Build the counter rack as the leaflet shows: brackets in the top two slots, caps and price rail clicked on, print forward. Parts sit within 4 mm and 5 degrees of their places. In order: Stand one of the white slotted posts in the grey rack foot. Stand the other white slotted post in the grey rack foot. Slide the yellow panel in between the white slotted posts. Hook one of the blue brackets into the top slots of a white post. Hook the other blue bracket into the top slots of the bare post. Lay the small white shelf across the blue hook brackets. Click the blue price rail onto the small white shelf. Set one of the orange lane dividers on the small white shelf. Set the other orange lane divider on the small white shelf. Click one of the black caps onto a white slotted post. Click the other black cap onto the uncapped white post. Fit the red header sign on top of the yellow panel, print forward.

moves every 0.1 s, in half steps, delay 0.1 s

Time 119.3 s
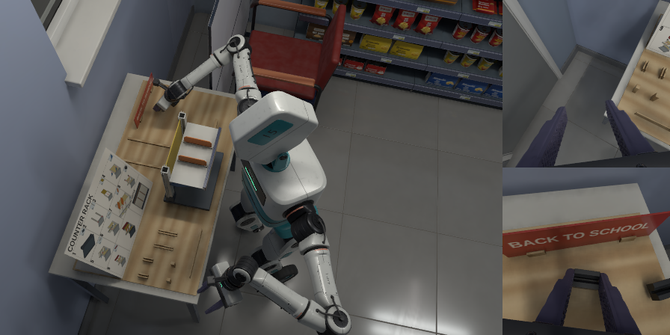C564 R421936535457587525550500587037e512847548 L486877306454586479459500591060e582833285

R485432449500494500500e488510497
R480434431500494500500
R479432421500494498500
R481428417500494498500
R485430415500492500500
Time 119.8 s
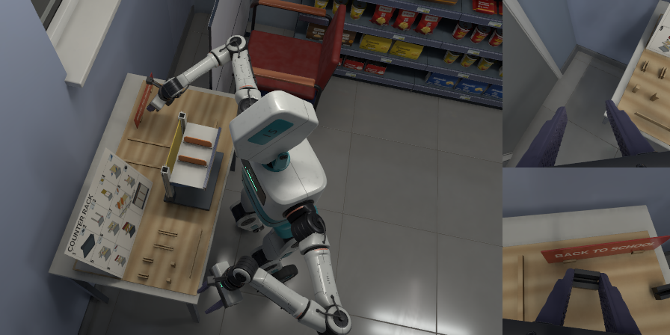C564 R417916520456587523546500589037e508847547 L486877306454586479459500591060e582832285

R489432411500492500500
R493434409500492500500
R497438408500494500500
R502440406500494500500
R508444404500492500500
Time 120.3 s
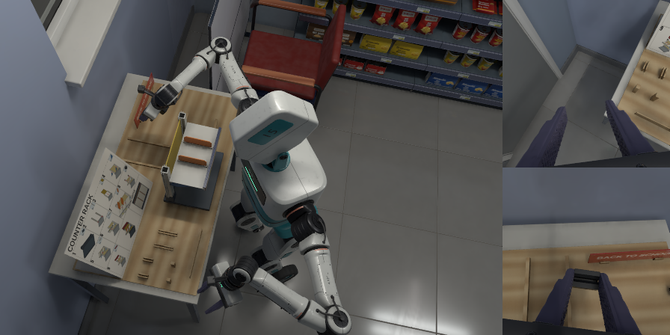C564 R415897496454587520540500592037e491845542 L486877306454586479459500591060e582832285

R514448405500492500500
R518450403500494500500e429472452
R524450401500494500500e427466442
R530450404500492500500e435462440
R534454406498492500500e442460432
